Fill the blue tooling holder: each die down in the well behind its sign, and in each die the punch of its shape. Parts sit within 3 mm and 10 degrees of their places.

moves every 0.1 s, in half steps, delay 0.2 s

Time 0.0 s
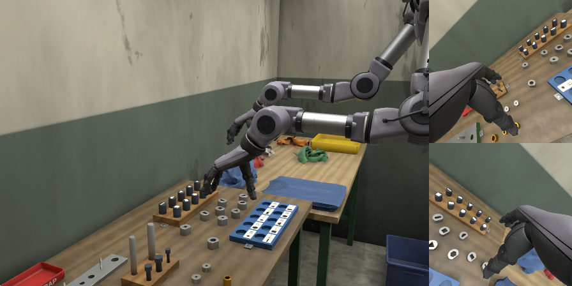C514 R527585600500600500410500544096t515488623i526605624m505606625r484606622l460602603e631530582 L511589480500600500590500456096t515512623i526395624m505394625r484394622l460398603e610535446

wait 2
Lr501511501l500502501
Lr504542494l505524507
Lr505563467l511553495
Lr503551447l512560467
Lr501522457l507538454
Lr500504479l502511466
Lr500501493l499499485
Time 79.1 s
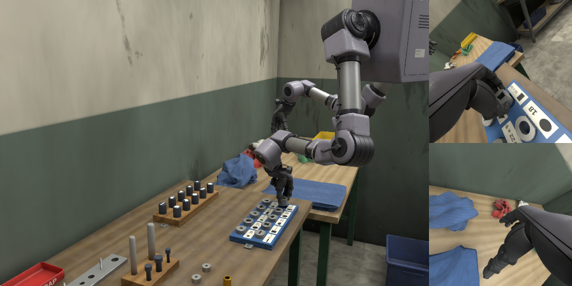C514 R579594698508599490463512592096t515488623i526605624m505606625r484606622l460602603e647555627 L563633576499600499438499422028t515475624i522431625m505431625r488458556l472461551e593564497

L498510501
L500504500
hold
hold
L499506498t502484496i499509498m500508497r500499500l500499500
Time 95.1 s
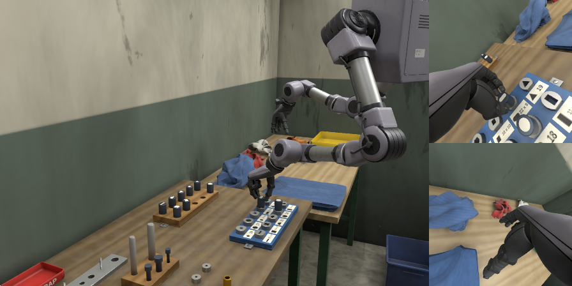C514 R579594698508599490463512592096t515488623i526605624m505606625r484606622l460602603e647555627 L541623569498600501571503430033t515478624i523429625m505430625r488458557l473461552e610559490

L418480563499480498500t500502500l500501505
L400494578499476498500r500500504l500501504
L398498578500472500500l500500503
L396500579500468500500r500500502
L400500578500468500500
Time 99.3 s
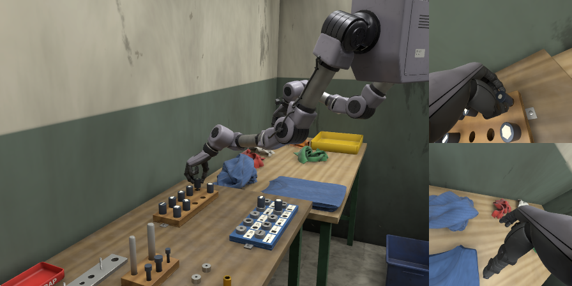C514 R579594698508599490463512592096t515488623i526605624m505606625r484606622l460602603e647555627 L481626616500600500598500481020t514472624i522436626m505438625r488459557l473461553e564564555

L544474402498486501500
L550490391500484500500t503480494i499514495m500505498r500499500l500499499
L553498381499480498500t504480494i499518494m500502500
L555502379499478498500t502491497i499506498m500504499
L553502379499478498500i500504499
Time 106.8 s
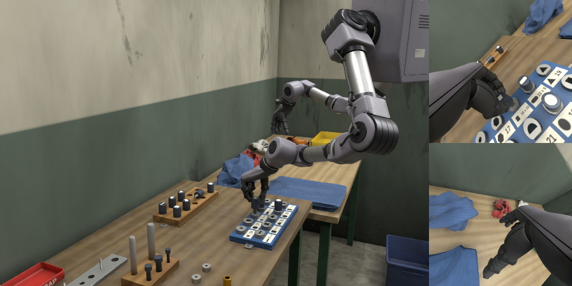C514 R579594698508599490463512592096t515488623i526605624m505606625r484606622l460602603e647555627 L535625555499600500574501433020t515473624i522438625m505438626r488458556l472461551e597550476

Lt501480494i499508498m500513494r500499500l500499499
hold
L500502500t501485496i500506498m500510496
L500514500t500495499i500502499m500503499r500501500l500500501
L500524500t500501500i500499500m500499500l500501501
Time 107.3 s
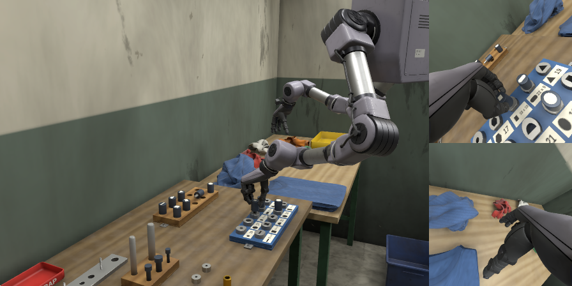C514 R579594698508599490463512592096t515488623i526605624m505606625r484606622l460602603e647555627 L535626555499600500574501433020t515473624i522438625m505438626r488457556l472460550e598551476

L500518500
L498502501i500499500m500499500
L497486499t500500499i500499500
L498474501t500502500i500497500m500497500
L493454511t500506500i501493500m500492500r500501503l500501502
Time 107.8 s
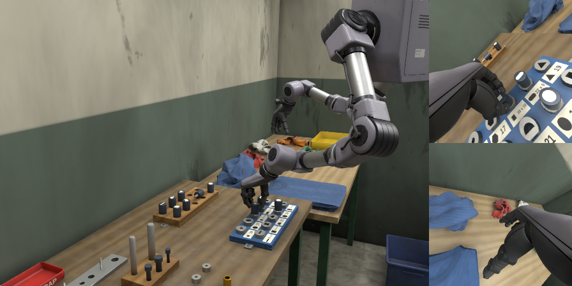C514 R579594698508599490463512592096t515488623i526605624m505606625r484606622l460602603e647555627 L535629555499600500575501433024t515475624i522436625m505436626r488458556l472461552e598552477

L481442526t500510500i501490500m500489499r500501505l500501505
L457456558500498500500t500506500r500502507l500502505
L436480588500496500500t500501500r500501506l500501505
L424496608500494500500i500498500r500501505
L422500608500494500500r500500503l500500502
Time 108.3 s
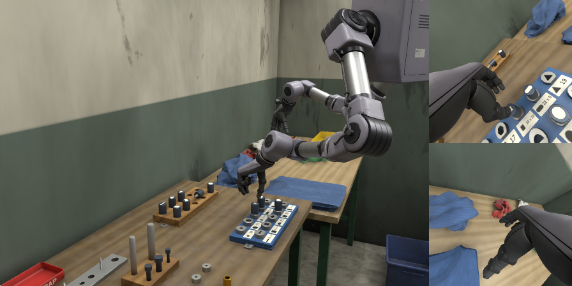C514 R579594698508599490463512592096t515488623i526605624m505606625r484606622l460602603e647555627 L527619565499600500575501434043t515483624i523426625m505425625r489460563l473463557e591556483

L421500606500494500500
L424498608500492500500l500500501
L424498608500492500500
L428500602500494500500
L433504592500496500500
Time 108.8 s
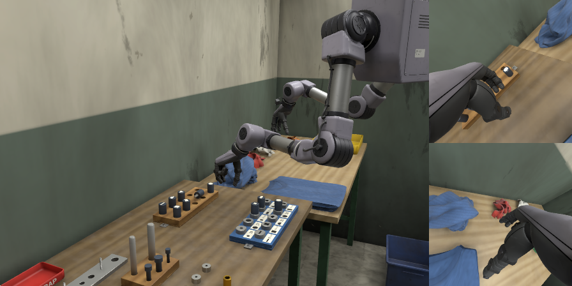C514 R579594698508599490463512592096t515488623i526605624m505606625r484606622l460602603e647555627 L509618591500600500579500439042t515482624i523425625m505425625r489460566l473463559e579569516

L446510574500496500500
L465520546
L485524522
L498518505
hold
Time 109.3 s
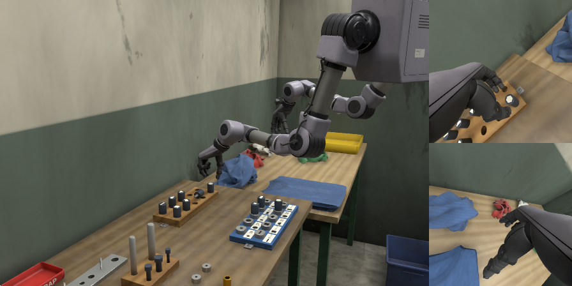C514 R579594698508599490463512592096t515488623i526605624m505606625r484606622l460602603e647555627 L495621610501600500581499441042t515482624i523425625m505425625r489460566l473463559e571569537

hold
L499500498
L499504498t500498500i500501500m500501500
L499520498t500495500i500504500m500505500
L500536500
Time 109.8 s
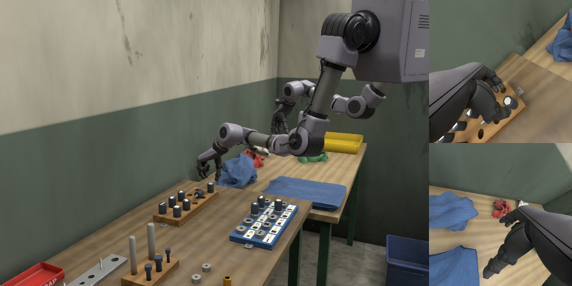C514 R579594698508599490463512592096t515488623i526605624m505606625r484606622l460602603e647555627 L495623610500600500581500441041t515482624i523425625m505425625r489460566l473463559e571569537

L500542500501498502500t500496500i500504500m500505500
L500536500t500496500i500504500m500505500
L500522500i500504500m500505500
L500508500t500496500i500504500m500505500
Lt500496500i500504500m500505500
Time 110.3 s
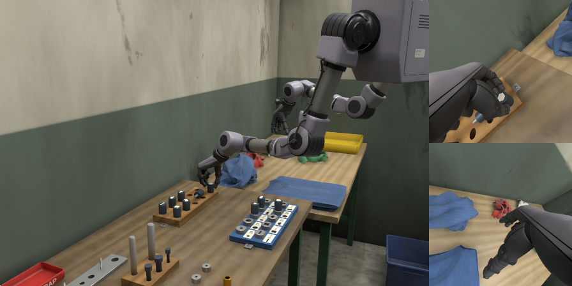C514 R579594698508599490463512592096t515488623i526605624m505606625r484606622l460602603e647555627 L495632610500600500581500442028t515475624i522431625m505433625r489460566l473463559e572569539

Lt500501500i500504500m500505500
Li500504500m500501500
Lt500495499i500501500m500502499
Lt501486497i500504499m500505498r500500498l500499498
Lt502479494i499508497m500509496r500500497l500500497
Lt502479494i499510497m500510496
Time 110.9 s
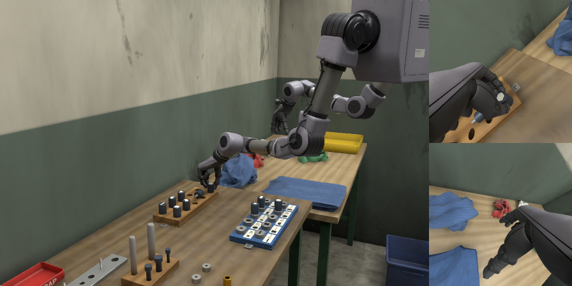C514 R579594698508599490463512592096t515488623i526605624m505606625r484606622l460602603e647555627 L495632610499600500581501442022t515473624i522435625m505437625r489460565l473462559e572569539

Lt502479494i499511497m500511496r500500497l500500498
Lt501486497i499508498m500507498r500500497l500500498
L500498500t501486496m500507497l500500498
L500496500r500500497l500500498
L500488500l500499498
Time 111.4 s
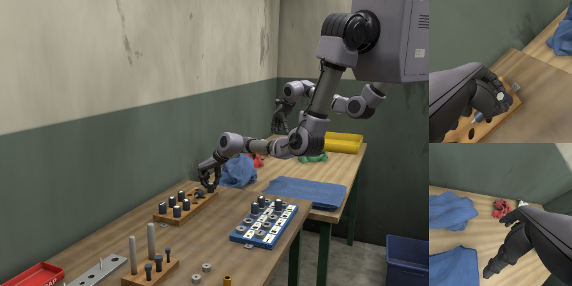C514 R579594698508599490463512592096t515488623i526605624m505606625r484606622l460602603e647555627 L495632610499600500581501442020t515472624i522436625m505437625r489460560l473462555e572569539

L498476501t501484496m500508497r500499497l500499498
L498460501t502482495i499509497l500499498
L502448495l500499498
L518446466499496498500t502480494i499510497m500510496r500499499
L533454431499490498500t502479493i499511496l500499499
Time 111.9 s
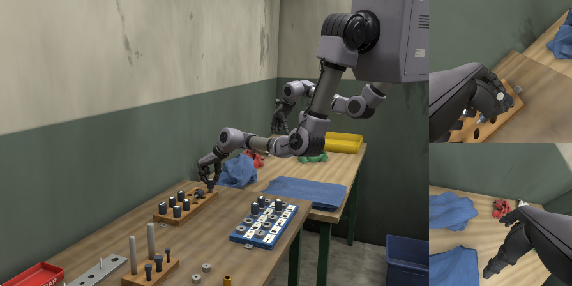C514 R579594698508599490463512592096t515488623i526605624m505606625r484606622l460602603e647555627 L495624610499600500581501442020t515472624i522436625m505437625r488459557l473461552e572569537

L547476399500484500500r500499499
L555490381500480500500r500499499
L560500375499476498500
L557498374500474500500
L558500376500474500500
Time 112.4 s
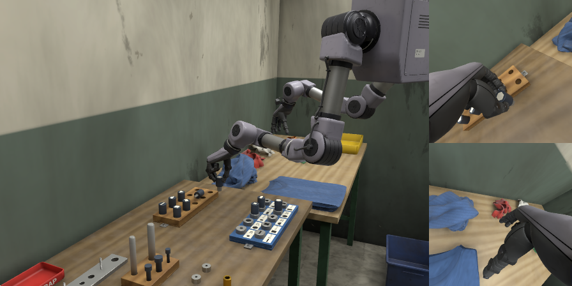C514 R580594698508599490463512592096t515488623i526605624m505606625r484606622l460602603e647555627 L507618585500600500589500454020t515472624i522436625m505437625r488457556l472460551e581568510

L558500377500476500500
L558500377499476498500
L557500378499478498500
L550502391500482500500
L543508411500486500500
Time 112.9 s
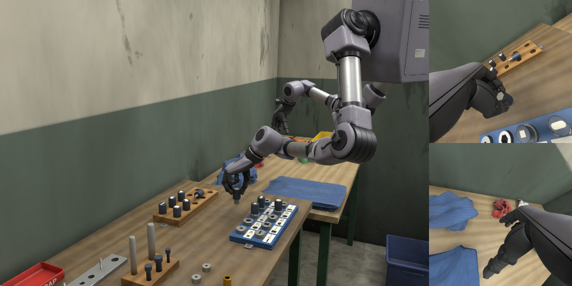C514 R579594698508599490463512592096t515488623i526605624m505606625r484606622l460602603e647555627 L522618553500600500597500475020t515472624i522436625m505437625r488457556l472460551e590553479

L527518444
L512524473
L502518493
hold
L500500500
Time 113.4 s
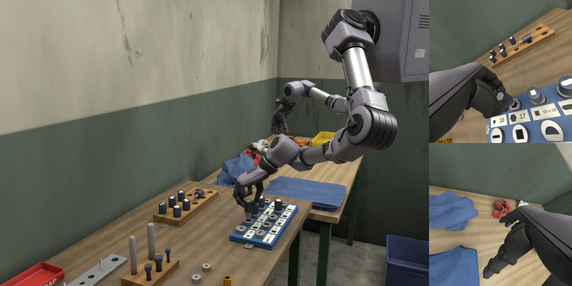C514 R580594698508599490463512592096t515488623i526605624m505606625r484606622l460602603e647555627 L528622540500600500598500481020t515472624i522436625m505437625r488457556l472460551e593545470

hold
L500500500498498501500
L500504500498496501500
L501510502496494501500
L501516502
L501518502
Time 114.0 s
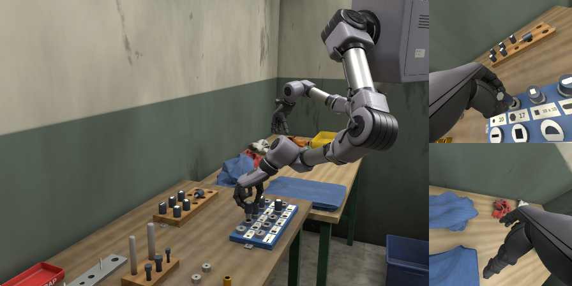C514 R579594698508599490463512592096t515488623i526605624m505606625r484606622l460602603e647555627 L528623539499600499599500483020t515472624i522436625m505437625r488457556l472460551e595547472

L500512500
hold
hold
L500514500t502485496i499508498m500508497
L500526500t501495499i500503499m500503499
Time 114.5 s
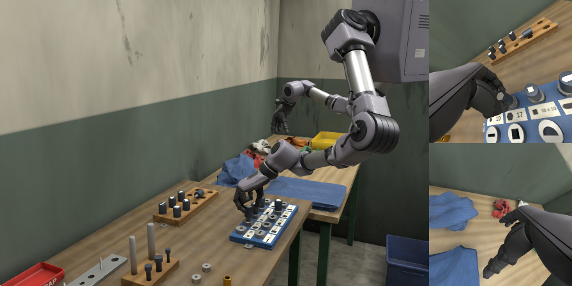C514 R579594698508599490463512592096t515488623i526605624m505606625r484606622l460602603e647555627 L528626540499600498599501484020t515472624i522436625m505437625r488457556l472460551e597549474

L500522500t500501500i500499500m500499500
L500502500
L499484498i500499500m500499500
L498470501t500500499i500499500m500499500
L494456506t500503500i500497500m500497500
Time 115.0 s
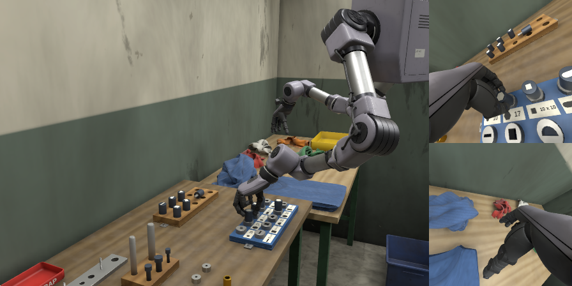C514 R579594698508599490463512592096t515488623i526605624m505606625r484606622l460602603e647555627 L528628540499600498599501484024t515474624i522434625m505436626r488457556l472460551e597550475

L488450521t500506500i501493500m500492500r500501503l500501502
L471460551490502501500t500509500i501490500m500489500r500501505l500501504
L453472582479506505500t500508500i501492500m500490500r500501505l500501504
L439486609467510509500r500501506l500501505
L435498616456512513500t500502500r500501505l500501504
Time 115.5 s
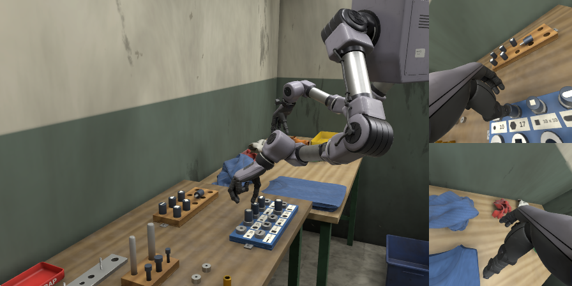C514 R579594698508599490463512592096t515488623i526605624m505606625r484606622l460602603e647555627 L522618549497600492598501482042t515482624i523424625m505425626r488458560l473461554e594556482

L435506623450514515500r500501504l500501504
L436510631447516517500
L437514628447516517500
L438518626447516517500r500500501
L441522621450516515500
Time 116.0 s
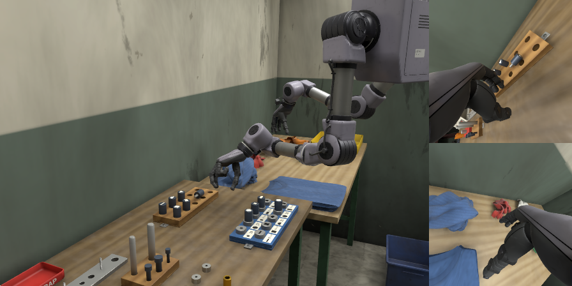C514 R579594698508599490463512592096t515488623i526605624m505606625r484606622l460602603e647555627 L504620582480583448595503468046t515484624i523423625m505422626r489460565l473462560e589572532

L448524610458516513500
L456530586467512509500
L462536566477508508500
L469538539487506505500
L477534512
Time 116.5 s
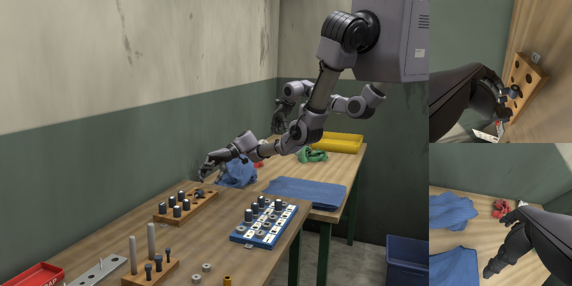C514 R579594698508599490463512592096t515488623i526605624m505606625r484606622l460602603e647555627 L491625605466560428591500458046t515484624i523423625m505422626r489460566l473462560e573562568

L487526498
hold
hold
hold
L499502498
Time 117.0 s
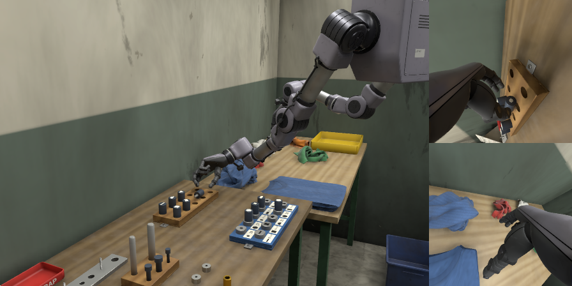C514 R579594698508599490463512592096t515488623i526605624m505606625r484606622l460602603e647555627 L489629606466560428590500457046t515484624i523423625m505422626r489460566l473462560e568557574

hold
L496506495t500497500i500502500m500503499
L491518480t500495500i500505500m500506499
L487526469m500505500
L485528465t500496500i500504500m500504500
